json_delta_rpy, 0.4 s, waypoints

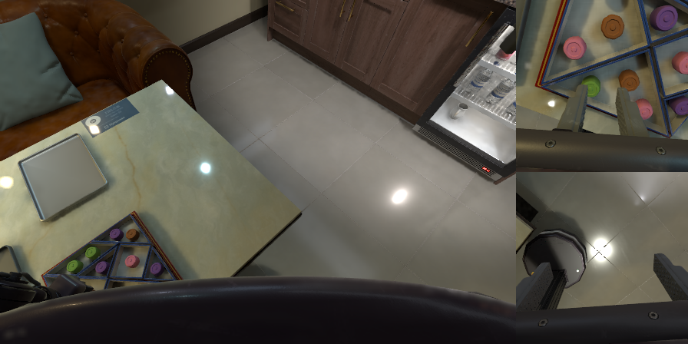R 456 -437 485, 1 0 -100, 0 -100 0, 110. L 146 355 102, 1 0 -100, 88 -48 0, 30. Base. Camera 120 -2 695, 52 -1 -86, -2 -100 0

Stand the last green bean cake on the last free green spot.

{"right": {"position": {"x": 1.2, "y": 1.3, "z": -0.3}, "rotation": {"roll": 0.2, "pitch": 0.4, "yaw": -0.1}}, "left": {"position": {"x": 71.2, "y": 48.3, "z": 50.0}, "rotation": {"roll": 0.2, "pitch": 0.4, "yaw": 0.0}, "grip": 0.74}}
